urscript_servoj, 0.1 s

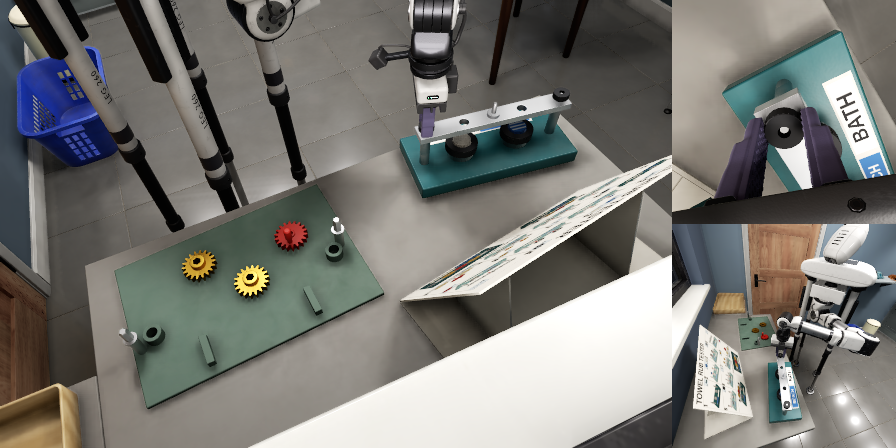R joints -52 98 78 128 77 94 80, 597 -82 951, 0 0 -100, -38 92 0, 27. Torso joints 603. Camera 770 -746 1580, -31 51 -80, 91 39 -10
servoj([-0.9105, 1.7067, 1.3671, 2.2361, 1.3355, 1.6450, 1.4010])
rq_move(193)
set_torso([0.603])

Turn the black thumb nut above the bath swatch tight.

servoj([-0.8983, 1.6590, 1.3582, 2.2366, 1.3671, 1.6830, 1.8873])
rq_move(255)
